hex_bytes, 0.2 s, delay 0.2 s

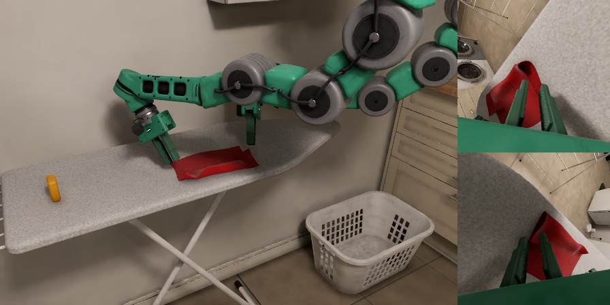R 68 538 1057, -2 84 -54, -18 -54 -82, 21. L -155 536 946, 46 83 -30, -74 55 38, 21. Base. Camera 1453, 0 47 88, 100 0 0

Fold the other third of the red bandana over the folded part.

77B7C67B99097968489DB77683A7C16DE7A07949E0800800800
